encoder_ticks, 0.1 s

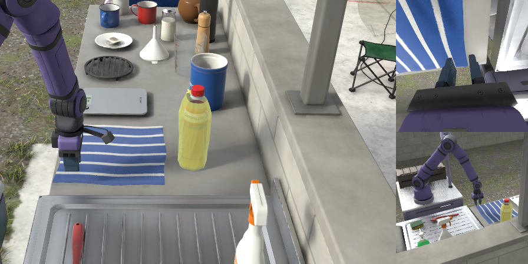R joints -49 38 10 120 -16 23 73, 509 364 47, 1 0 -100, -1 -100 0, 30. Camera 683 -922 977, 10 84 -54, 99 -8 7
1490,2475,2164,3415,1860,2311,2878,30

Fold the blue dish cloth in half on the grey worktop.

1485,2480,2161,3416,1859,2304,2880,30
